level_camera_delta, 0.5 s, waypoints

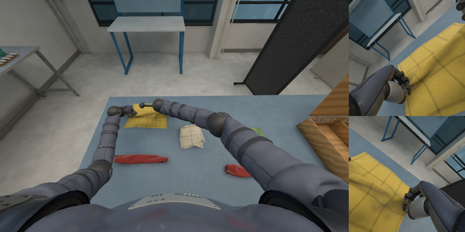R -87 649 498, 0 100 0, 4 0 100, 0, tips 17 44 122, 22 58 125, 4 58 125, -13 53 122, -28 55 109. L -311 699 499, 0 100 3, -4 3 -100, 0, tips 16 -45 121, 21 -59 124, 4 -58 124, -13 -56 122, -28 -58 109. Base. Head 0 54. Camera 715, 0 81 58, 100 0 0

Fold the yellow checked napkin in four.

R500500500t500508497i499493497m500498499r500500500l500500500 L498481505498501500500t501494498i500506498m500502499r500500500l500501500 B500500500 E500500
